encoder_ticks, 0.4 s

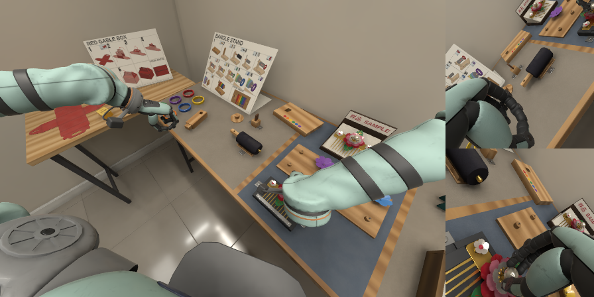R joints 118 37 -117 134 -155 92 -61, 394 -80 859, 0 1 -100, 97 -25 0, 12, tips 12 26 105, 21 50 106, 5 52 105. L joints 45 113 -37 126 126 -47 1, 422 317 992, 0 0 -100, -76 65 0, 0, tips 15 -33 90, 17 -42 91, 6 -37 57. Torso joints 202. Base. Camera 163 29 1315, 57 24 -79, 32 -94 -6
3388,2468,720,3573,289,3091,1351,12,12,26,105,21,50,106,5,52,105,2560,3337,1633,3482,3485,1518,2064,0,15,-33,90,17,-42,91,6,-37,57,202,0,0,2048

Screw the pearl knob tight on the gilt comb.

3369,2419,775,3502,402,3208,1432,0,14,36,102,20,45,104,5,47,104,2561,3339,1633,3482,3489,1518,2062,0,15,-35,90,17,-40,90,6,-37,57,201,0,0,2048
